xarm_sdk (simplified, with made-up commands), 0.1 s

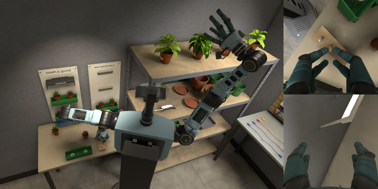R 168 -193 1157, 53 78 33, -65 13 75, 112, tips 19 -66 131, 19 66 131, -19 66 131, -19 -66 131. L 254 332 64, 0 0 -100, 30 95 0, 11, tips 19 13 131, 19 -14 131, -19 -14 131, -19 14 131. Base. Camera -650 2 1421, 75 5 -66, 16 -98 11
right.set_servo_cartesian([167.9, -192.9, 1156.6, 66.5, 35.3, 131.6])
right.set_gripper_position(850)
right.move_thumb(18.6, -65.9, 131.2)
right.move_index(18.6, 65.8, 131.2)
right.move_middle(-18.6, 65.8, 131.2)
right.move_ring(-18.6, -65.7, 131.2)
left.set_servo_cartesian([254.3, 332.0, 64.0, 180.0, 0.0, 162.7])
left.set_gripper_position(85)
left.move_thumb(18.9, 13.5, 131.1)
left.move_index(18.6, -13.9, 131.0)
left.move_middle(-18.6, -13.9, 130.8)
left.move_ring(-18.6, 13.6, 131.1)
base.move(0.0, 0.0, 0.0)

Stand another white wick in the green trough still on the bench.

right.set_servo_cartesian([167.5, -192.9, 1156.7, 66.4, 35.3, 131.6])
right.move_index(18.6, 65.7, 131.2)
right.move_middle(-18.6, 65.7, 131.2)
left.set_servo_cartesian([254.1, 331.8, 59.6, 179.9, 0.0, 162.7])
left.set_gripper_position(20)
left.move_thumb(18.9, 8.7, 131.1)
left.move_index(18.6, -8.9, 131.0)
left.move_middle(-18.6, -10.0, 130.8)
left.move_ring(-18.6, 8.7, 131.1)
base.move(0.1, 0.1, 0.0)
